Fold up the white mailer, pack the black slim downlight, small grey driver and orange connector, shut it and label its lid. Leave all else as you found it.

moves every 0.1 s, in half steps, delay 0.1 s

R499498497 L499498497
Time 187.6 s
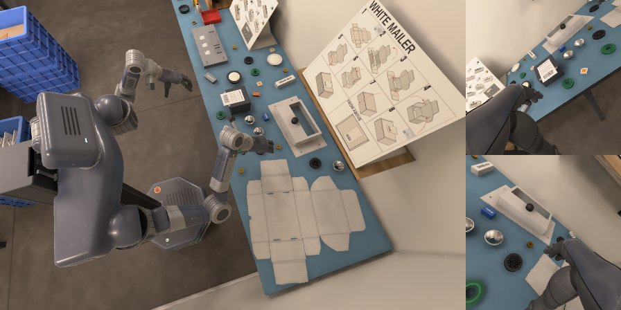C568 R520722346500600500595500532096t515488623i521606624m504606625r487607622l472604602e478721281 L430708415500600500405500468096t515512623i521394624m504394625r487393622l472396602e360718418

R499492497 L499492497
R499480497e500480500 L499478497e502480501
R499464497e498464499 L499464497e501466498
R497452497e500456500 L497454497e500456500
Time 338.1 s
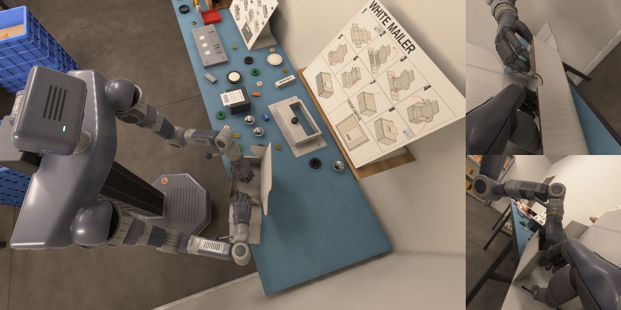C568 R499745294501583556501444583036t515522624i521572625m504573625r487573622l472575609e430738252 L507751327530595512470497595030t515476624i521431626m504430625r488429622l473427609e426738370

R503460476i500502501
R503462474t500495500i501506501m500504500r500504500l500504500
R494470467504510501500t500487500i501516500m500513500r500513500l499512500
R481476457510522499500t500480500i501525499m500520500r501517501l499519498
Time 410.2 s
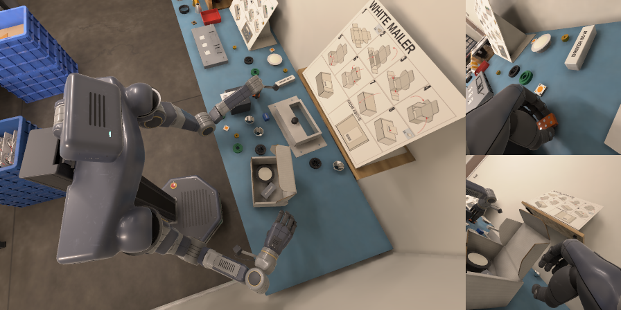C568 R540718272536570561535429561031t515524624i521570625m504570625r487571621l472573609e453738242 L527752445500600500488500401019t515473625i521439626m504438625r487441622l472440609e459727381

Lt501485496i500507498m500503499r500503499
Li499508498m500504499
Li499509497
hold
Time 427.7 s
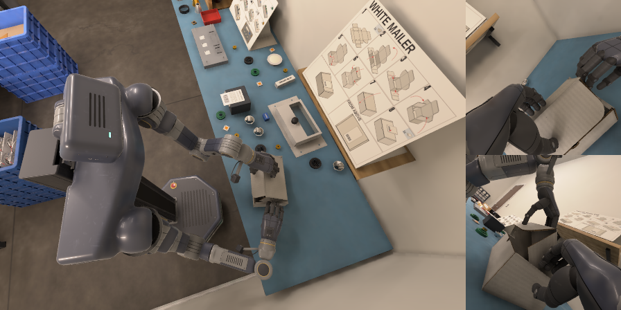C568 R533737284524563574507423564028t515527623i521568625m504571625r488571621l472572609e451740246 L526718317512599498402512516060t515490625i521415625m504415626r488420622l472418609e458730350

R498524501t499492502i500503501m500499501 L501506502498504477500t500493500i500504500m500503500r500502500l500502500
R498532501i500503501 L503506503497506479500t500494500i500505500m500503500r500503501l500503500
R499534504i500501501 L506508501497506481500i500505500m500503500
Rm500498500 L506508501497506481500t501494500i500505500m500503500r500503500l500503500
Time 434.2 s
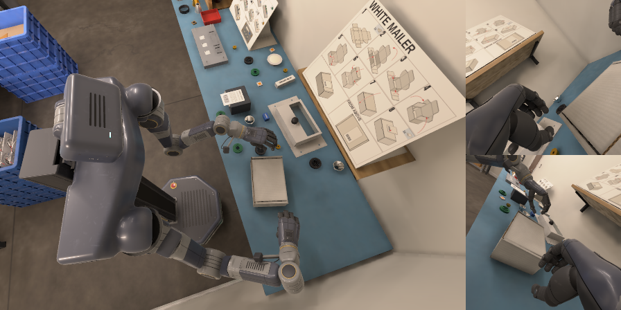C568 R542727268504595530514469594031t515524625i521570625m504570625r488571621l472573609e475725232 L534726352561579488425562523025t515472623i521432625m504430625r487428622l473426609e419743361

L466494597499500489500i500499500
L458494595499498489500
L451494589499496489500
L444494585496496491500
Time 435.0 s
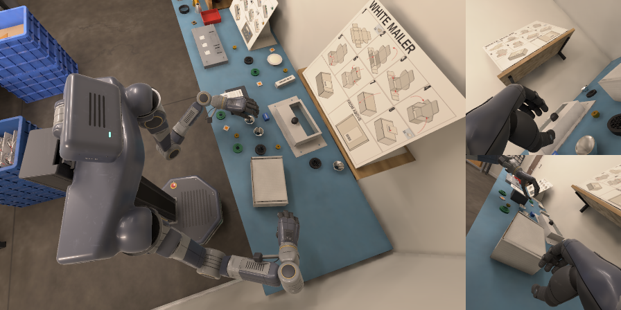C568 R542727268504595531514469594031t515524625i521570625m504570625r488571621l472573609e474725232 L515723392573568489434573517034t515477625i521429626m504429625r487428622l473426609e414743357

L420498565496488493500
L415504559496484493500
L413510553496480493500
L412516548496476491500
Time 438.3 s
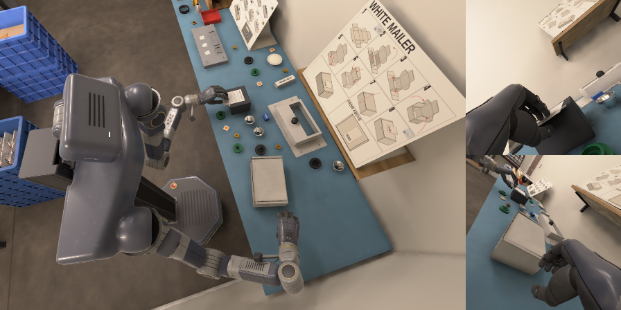C568 R542727268504595531514469594031t515524625i521570625m504570625r488571621l472573609e474725232 L483737425579557522445582485012t515467625i521440627m504439626r487438622l473436609e404739341

Lt500495500m500501499r500505500l500504500
Lt500495500r500505500l500504500
Lr500506500l500504500
Lt500495498i500504499m500505499r500502499l500505500
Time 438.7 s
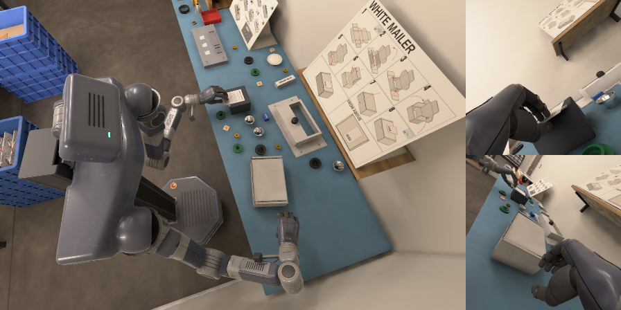C568 R542727268504595531514469594031t515524625i521570625m504570625r488571621l472573609e474725232 L483737425579557522445582485006t515462625i521441625m504440626r487444622l473441609e404739341

Lt501489495i500507497m500506498r501504498
Lt502484493i499510497m500507498r501505498
Lt502488495i499509497m500507497
Lt501490496m500507497r501505498
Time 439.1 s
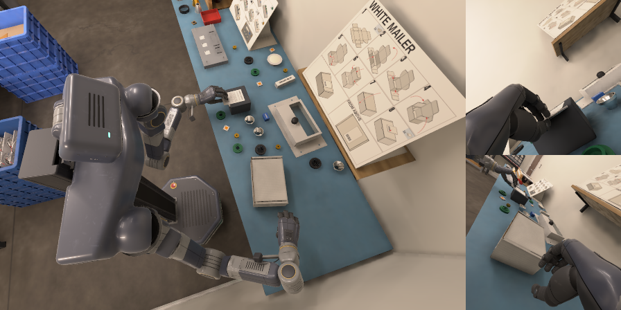C568 R542727268504595531514469594031t515524625i521570625m504570625r488571621l472573609e474725232 L483737425579557522445582486000t515457623i521443625m504442626r487445622l473446609e404739342

hold
hold
L482494498
L465482491
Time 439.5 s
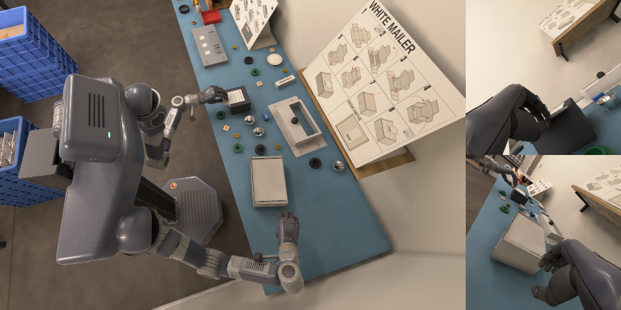C568 R542727268504595531514469594031t515524625i521570625m504570625r488571621l472573609e474725232 L483737425579557522445582486000t515457623i521443625m504443625r488445622l473446609e404739342

L451472488
L455466489
L465456491i500508497r499500500
L471446493
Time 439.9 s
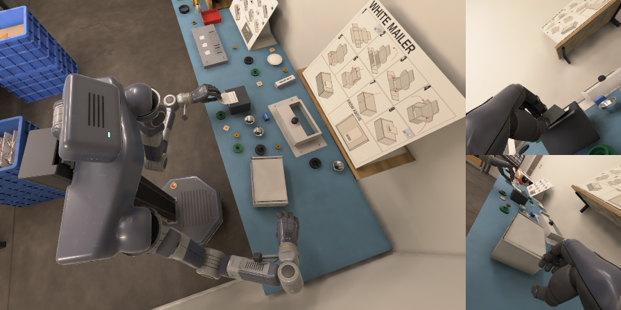C568 R541726268505595531514469594031t515524625i521570625m504570625r488571621l472573609e474725232 L474730423579557522445582485000t515456622i521444625m504445624r488449620l473446609e403738338

L473440493
L478436499
L507434520501506504500
L543436542501514511500
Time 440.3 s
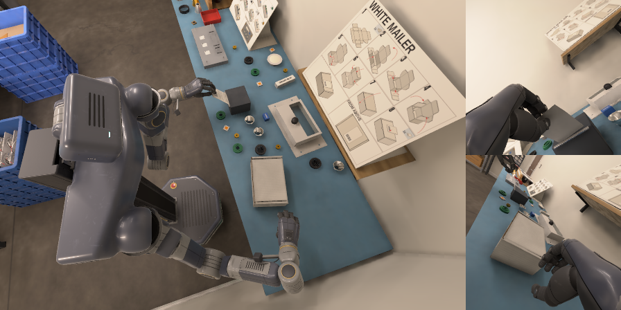C568 R542727268504595531514469594031t515524625i521570625m504570625r488571621l472573609e474725232 L469717422579558522444581486000t515456622i521445625m504445624r487449620l473446609e406739340

L574450543502516515500
L591468531502516515500
L601478508503514513500
L602486488503514511500
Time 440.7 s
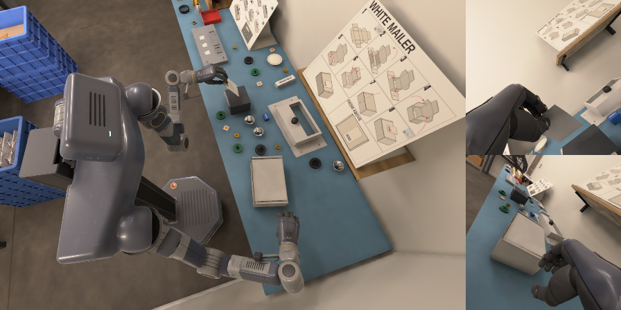C568 R542727269504595531514469594031t515524625i521570625m504570625r488571621l472573609e474725232 L487708430574566513434575494000t515456622i521445625m504445624r487449620l473446609e425742364

L600492469502512509500
L597494456502512507500
L592494444502510507500t501492497
L586492435502510507500
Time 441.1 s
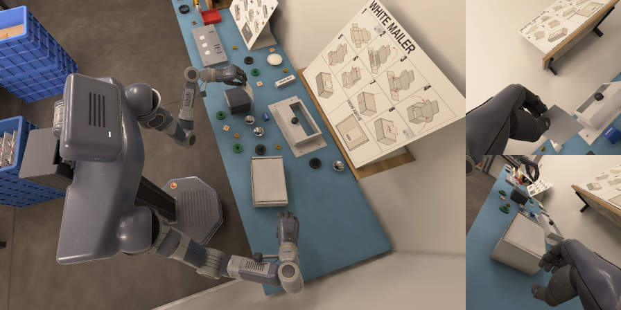C568 R542727268504595531514469594031t515524625i521570625m504570625r488571621l472573609e474725232 L511706421569572507428570502000t515456622i521445625m504445624r487449620l473446609e435740371

L580490427501510504500
L573488421501508504500
L566488417501506504500
L560486414500506502500
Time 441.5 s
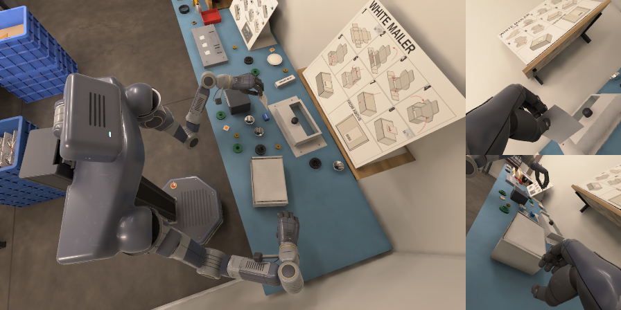C568 R542727268504595531514469594031t515524625i521570625m504570625r488571621l472573609e474725232 L526705406567574503426566507000t515456623i521445624m504445624r487449620l473446609e438739370

L555486411500506502500
L550488407500506500500
L544490404
L539492400498504500500
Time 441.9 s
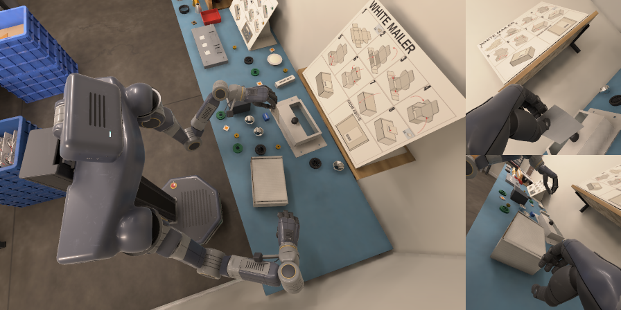C568 R542727268504595531514469594031t515524625i521570625m504570625r488571621l472573609e474725232 L540702383566575500425566510000t515456623i521445624m504445624r487449620l473446609e442739366

L531494399499504498500
L523498399499502496500
L513504396497500495500
L506506394498498493500t500492497m501504498
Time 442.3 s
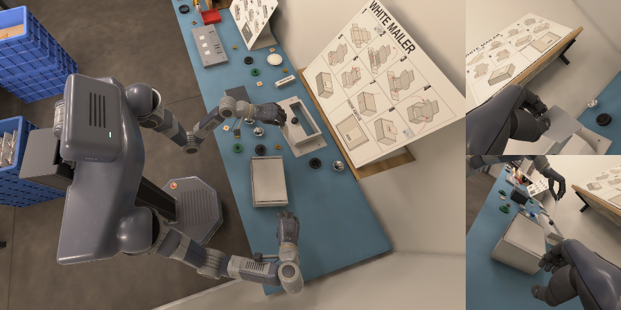C568 R542727268504595531514469594031t515524625i521570625m504570625r488571621l472573609e474725232 L545702363567574498426567510000t515456623i521445624m504445624r487449620l473446609e442739362

L497508394496498491500
L489510394496498491500
L480514396497496489500
L472516398497494487500
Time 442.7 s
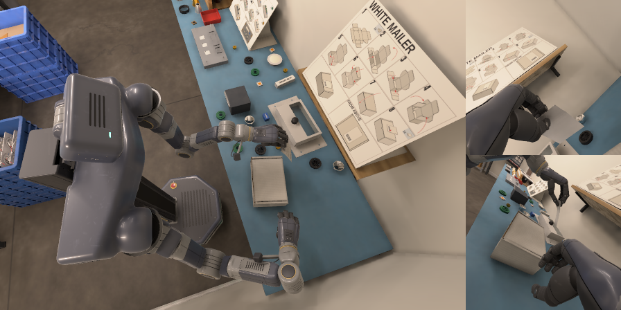C568 R542727268504595531514469594031t515524625i521570625m504570625r488571621l472573609e474725232 L545703340572570498431572508000t515456623i521445624m504445624r487449620l473446609e437740357

L463518400495492486500
L460518404495492486500
L461518416496490484500
L466516430496492484500
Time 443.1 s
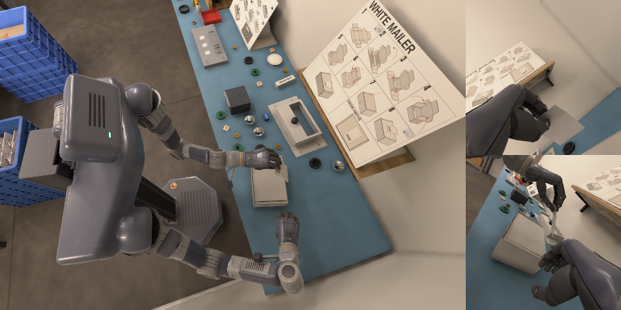C568 R542727268504595531514469594031t515524625i521570625m504570625r488571621l472573609e474725232 L537707318578562500438578502000t515456623i521445624m504445624r487449620l473446609e429742355

L477508459498496491500
Lt500493497i499508496
hold
hold
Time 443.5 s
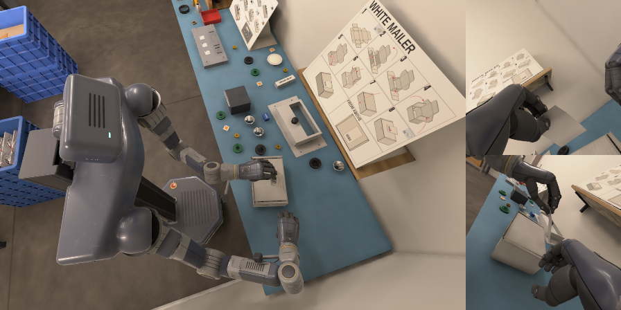C568 R542727268504595531514469594031t515524625i521570625m504570625r488571621l472573609e474725232 L534709310582558502442582499000t515457623i521446624m504445624r487449620l473446609e427742355

hold
hold
L499496504
L499496506
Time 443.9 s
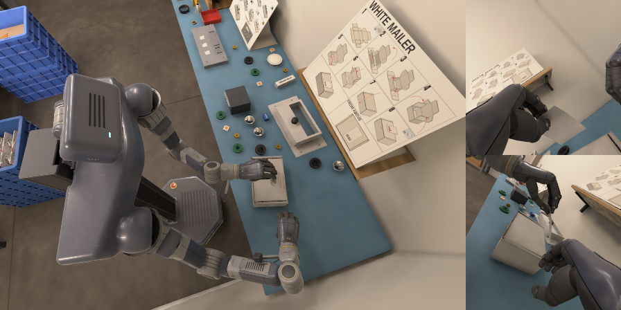C568 R542727268504595531514469594031t515524625i521570625m504570625r488571621l472573609e474725232 L534709310582558502442582499000t515457623i521446624m504446624r487449620l473446609e427742355

hold
hold
hold
L489516501
L484532500
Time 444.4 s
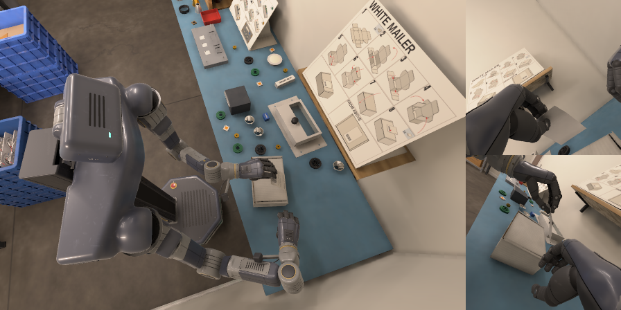C568 R542727268504595531514469594031t515524625i521570625m504570625r488571621l472573609e474725232 L534709311582558502442582499000t515457623i521446624m504446624r487449620l473446609e427742355

L482536500
R500498508498498500500 L481536502499500498500
R502502542487496501500 L481538502
R503506579479492501500 L483538502500500498500
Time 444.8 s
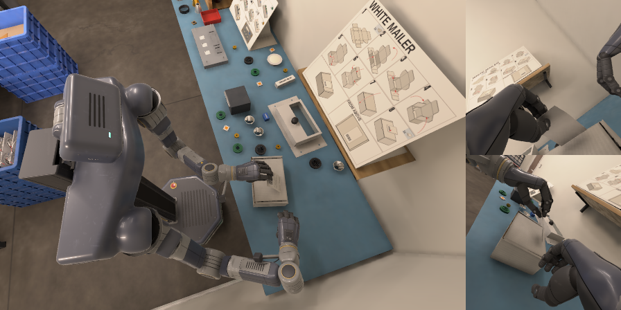C568 R542727269504595530513469594031t515524625i521570625m504570625r488571621l472573609e475725232 L531716311582557501443582499000t515457623i521446624m504446624r487449620l473446609e421743359

R505506598475492502500 L483536504
R507504598475492502500 L481534503
R505504598475490500500 L477534501
R504506594475490500500 L478530499500500502500
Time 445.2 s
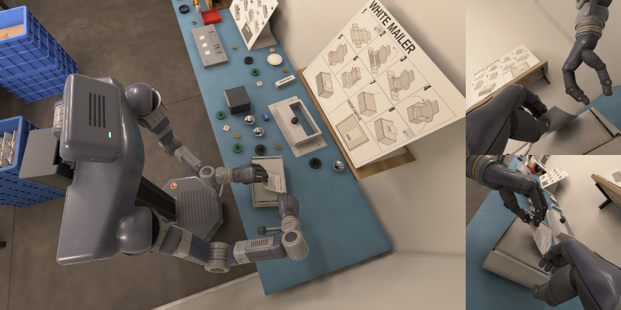C568 R543729289501599511507489599031t515524625i521570625m504570625r488571621l472573609e484720240 L526725311583556502444583499000t515457623i521446624m504446624r487449620l473446609e415743364

R504506583477492501500 L486518499
R504508569481494502500
R500514541 Li500507498m500505498
R499518514498500500500
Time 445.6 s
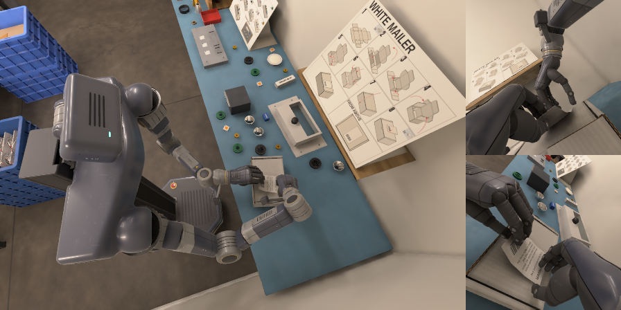C568 R544730304500600496501504600031t515524625i521570625m504570625r488571621l472573609e490715247 L524729311582557501443582499000t515457623i521446624m504446624r487449620l473446609e414743364

R496520499
R497522497 Lt501493498i499505498m500504498
Lt500497499i500501499m500501499
Rm500502501 Lt500500499i500499500m500499500r500499500l500499500
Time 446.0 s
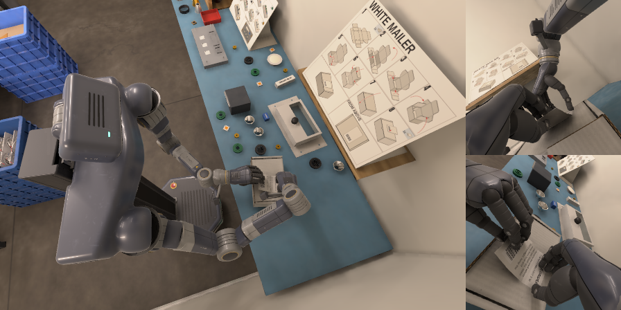C568 R544732307500600496501504600030t515524625i521569625m504568624r488571621l472573609e490715248 L524729311582557501443582499000t515458623i521447624m504446624r487449620l473446609e414743364

Ri501501501m500503501 Lt500502500i500497500m500498500r500497500l500498500
R497520495m500504502 Lt500503500i500496500m500497500r500496500l500496500
Ri501502502 Lt500504500i500495500m500495500r500495500l500495500
Rm500505502 Lt500510501i500494501m500493501r500490501l500493500
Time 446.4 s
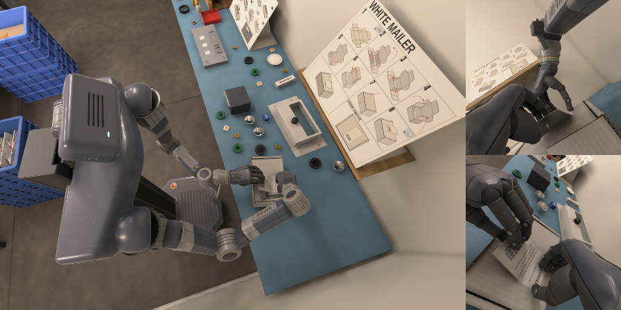C568 R545732307500600497502503600030t515524625i521569624m504568624r488571621l472573609e490715248 L524729311582557501443582499001t515460623i521444624m504444624r487446620l473444609e414743364

Lt500511501i500495501m500494501r500491501l500492500
R497522495i500503502m500505502 Lt500511501i500496501l499493500
Ri500503501 Lt500508500m500498500r500497500
Ri500504501m499505502 Lt500505500
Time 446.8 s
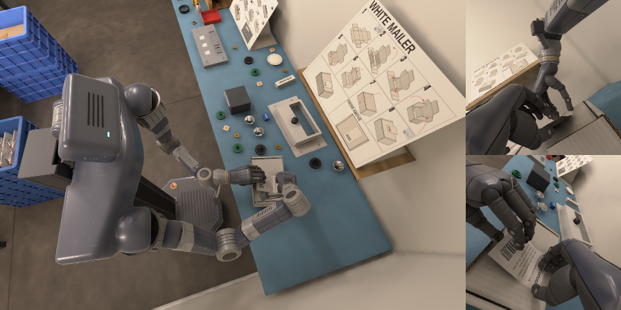C568 R545732307500600497502503600030t515524625i521568626m504569625r488571621l472573609e490715248 L524729311582557501443582499020t515472624i521437625m504436625r487436621l473434609e414743364

Li500499500
Ri500504501 Lt500501500
Lt500499500
Ri501505501 Lt500498500
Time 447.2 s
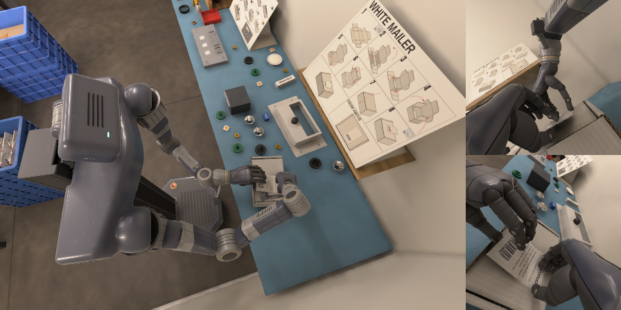C568 R545732307500600497501503600031t515524625i521569626m504570625r488571621l472573609e490715248 L524729311582557501443582499025t515476624i521436625m504436625r487435621l472433609e414743364

L496500501t500497500
L481500502
L463500499t500498500
L451496496500500500500t499499500
